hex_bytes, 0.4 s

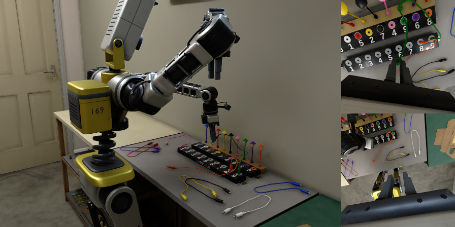R 161 171 1139, 0 100 0, 55 0 -84, 25. L 193 490 1346, 12 99 2, 8 1 -100, 11. Base. Camera 643, 0 27 96, 100 1 0

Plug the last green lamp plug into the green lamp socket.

800800800800800800C60AB97EF89D822B75768FFF800800800
